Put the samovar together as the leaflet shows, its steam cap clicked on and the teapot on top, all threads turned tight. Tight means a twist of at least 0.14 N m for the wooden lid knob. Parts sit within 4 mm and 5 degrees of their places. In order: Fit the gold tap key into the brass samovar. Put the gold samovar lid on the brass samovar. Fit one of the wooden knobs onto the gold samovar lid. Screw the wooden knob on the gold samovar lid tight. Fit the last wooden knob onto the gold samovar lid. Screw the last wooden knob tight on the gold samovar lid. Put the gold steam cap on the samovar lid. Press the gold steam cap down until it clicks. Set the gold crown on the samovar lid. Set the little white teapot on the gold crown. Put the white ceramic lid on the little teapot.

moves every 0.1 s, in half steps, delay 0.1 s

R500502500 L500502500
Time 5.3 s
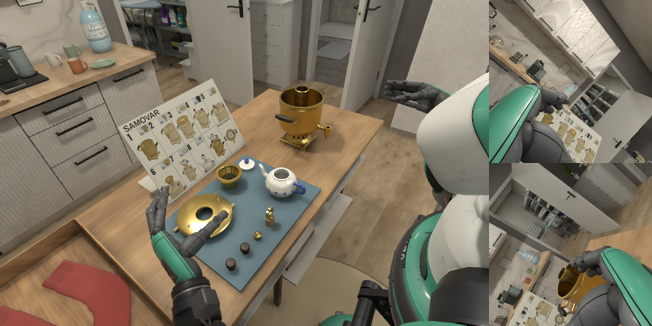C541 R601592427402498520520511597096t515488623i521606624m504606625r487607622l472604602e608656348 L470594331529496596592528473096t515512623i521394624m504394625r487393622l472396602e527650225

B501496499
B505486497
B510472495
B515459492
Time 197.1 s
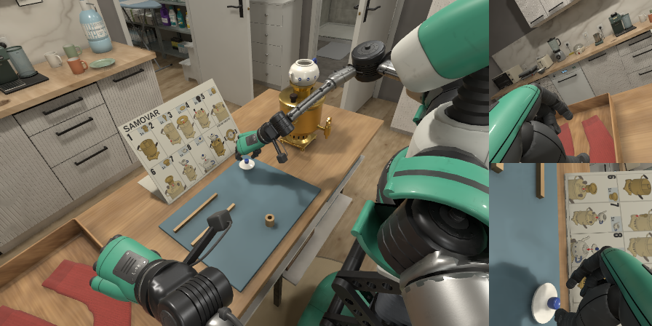C541 R493658441492587549401501483017t515524624i515570626m506544575r490540566l478539559e591583456 L445605309467587537584545469032t516486624i515421626m506456574r490460566l479461560e545590229

R500502500
R500510504502500500500t500501500i500499500
R497524514
R496536520
R496538520
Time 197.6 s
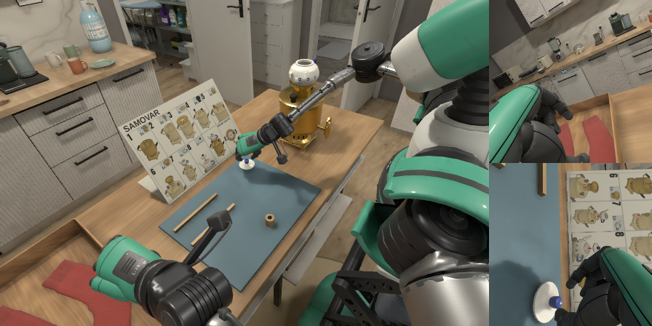C541 R493661442492587549401501483016t515525624i515569626m506543575r490540566l478539559e590585456 L445605309467587537584545469032t516486624i515421626m506456574r490460566l479461560e545590229

R499530514t500505500i500494500
R499516510
R500506504i500493500
Rt500504500i501493500
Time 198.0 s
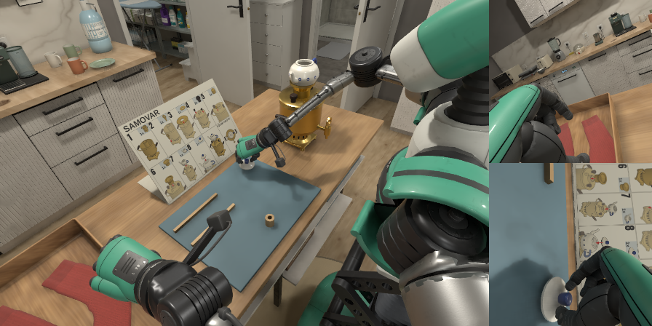C541 R492665445492587549401501483010t515529624i515564626m506543575r490540566l478539559e590588456 L445605309467587537584545469032t516486624i515421626m506456574r490460566l479461560e545590229

Rt500504500i501493500
Rt500504500
Rt500503499i500495498m500500499
Rt501508497i501491496m500500497r500500498l501501498
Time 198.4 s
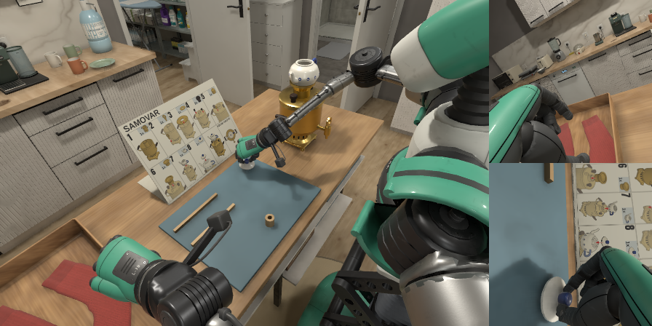C541 R492665445492587549401501483006t515530625i516560627m506543575r490540566l478539559e590587456 L445605309467587537584545469032t516486624i515421626m506456574r490460566l479461560e545590229

Rt501512496i502487495r500500497
R500500500i502489496m500500497l501501497
R500482500m500500497r500500497
R502458500m500500497r500500497l500500498
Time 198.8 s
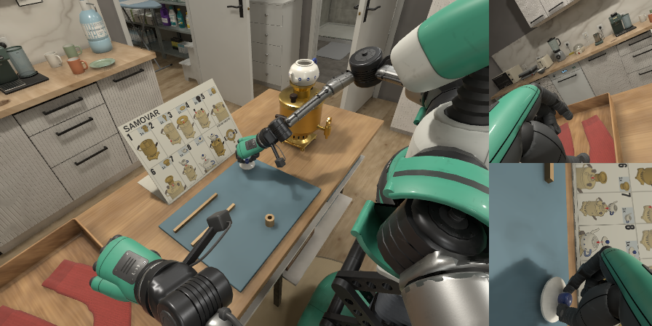C541 R492665445492587549401501483005t515531624i516558625m506544571r490540563l479540557e591587456 L445605309467587537584545469032t516486624i515421626m506456574r490460566l479461560e545590229

R504430504m500500497l500500498e519452510
R509410511m500500497r500500497l500500498e525440511
R514398522e535440512
R519396528m500500497r500501497l500501498e541444510
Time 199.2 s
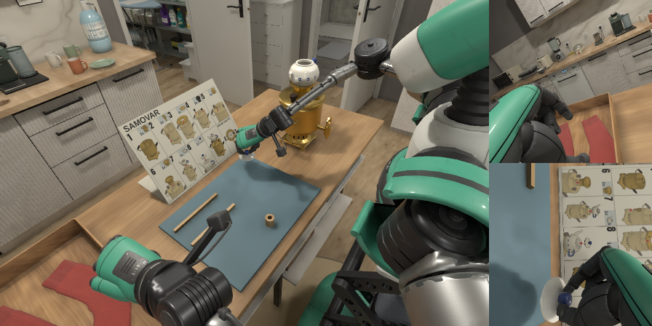C541 R493650447492587549401501483005t515531624i516558625m507544567r490540560l479540554e596578458 L445605309467587537584545469032t516486624i515421626m506456574r490460566l479461560e545590229

R521398532e547444509
R524400535t502512497m500500497r500501498l500501498
R526400539
R528402541
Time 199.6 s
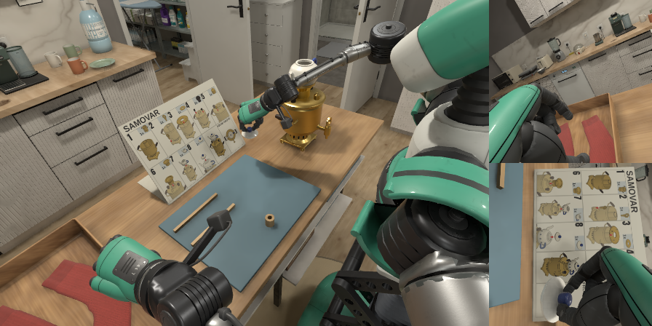C541 R498629453492587549401500483005t515531624i516558625m507544564r490541557l478541552e605568460 L445605309467587537584545469032t516486624i515421626m506456574r490460566l479461560e545590229

R530404543m500501499r500501499l500501499
R532406544e548466499
R537408546
R541408547r499502499
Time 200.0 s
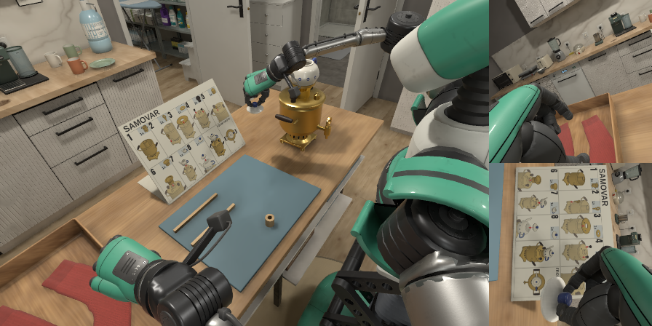C541 R504609462492587549401500483006t515531624i516558625m507545563r490542556l478542551e615563460 L445605309467587537584545469032t516486624i515421626m506456574r490460566l479461560e545590229

R547412547
R553416548
R563424547
R572428544
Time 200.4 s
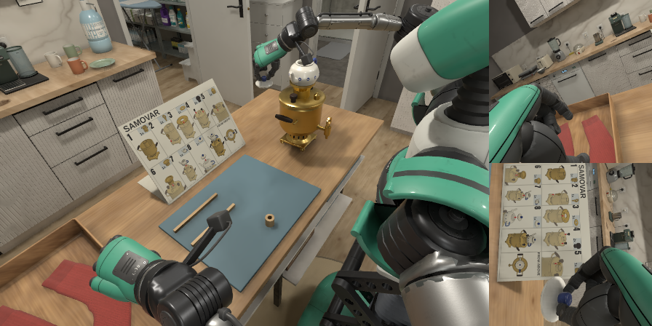C541 R514591471492587549401500483006t515531624i516558625m507545563r490543556l478542551e625562460 L445605309467587537584545469032t516486624i515421626m506456574r490460566l479461560e545590229

R580436543
R586444539e561500490
R593456538
R595468534
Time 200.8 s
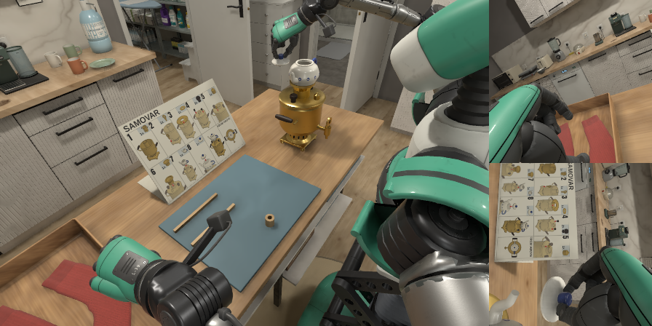C541 R530578480491587549401500483006t515531624i516558625m507545563r490543556l478542551e638563459 L445605309467587537584545469032t516486624i515421626m506456574r490460566l479461560e545590229

R586490527
R570510520
R543528511
R517534506
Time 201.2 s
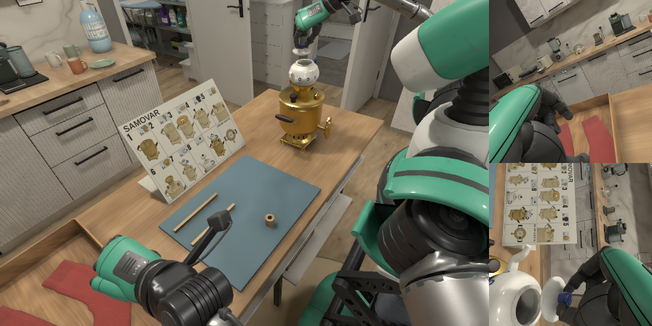C541 R546576485491587549401500483006t515531624i516558625m507545563r490543556l478542551e649570456 L446605309467587537584545469032t516486624i515421626m506456574r490460566l479461560e545590229

R502526500
hold
hold
hold
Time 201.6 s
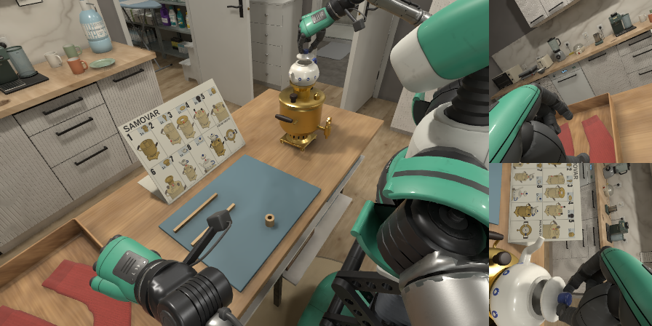C541 R547580485492587549401500483006t515531624i516558625m507545563r490543556l478542551e650571456 L445605309467587537584545469032t516486624i515421626m506456574r490460566l479461560e545590229

R500504500
R498508502
R498514502
R498514500
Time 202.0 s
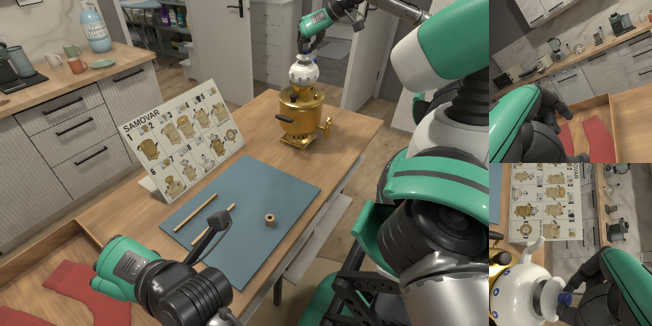C541 R547581485492587549401500483006t515531624i516558625m507545563r490543556l478542551e650572456 L445605309467587537584545469032t516486624i515421626m506456574r490460566l479461560e545590229

R500514500
R500514500
R500516500
R498514498
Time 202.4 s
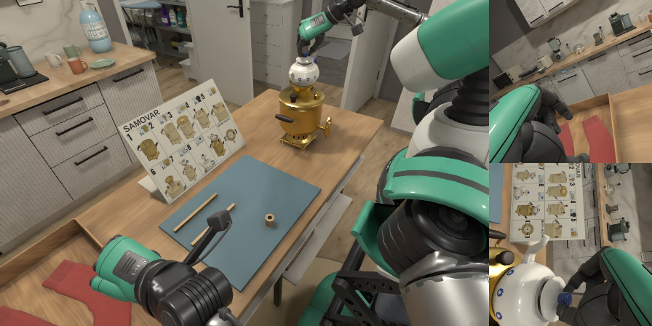C541 R547584485492587549401500483006t515531624i516558625m507545563r490543556l478542551e651572456 L445605309467587537584545469032t516486624i515421626m506456574r490460566l479461560e545590229

R500514500
R500512500
hold
hold
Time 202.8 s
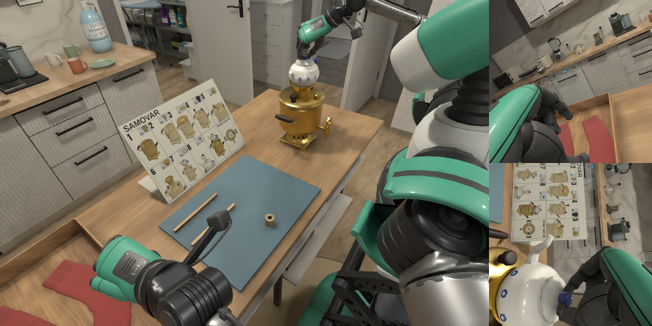C541 R547585485492587549401500483006t515531624i516558625m507545563r490543556l478542551e651573456 L445605309467587537584545469032t516486624i515421626m506456574r490460566l479461560e545590229

R500502500
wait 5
Rt501508498i501493498
Rt500502499i500498499
Rt500499500i500501500
Rt500499500i500501500
Rt500498500i500502500
hold
hold
Ri499503500m500500502r500499502l500499501
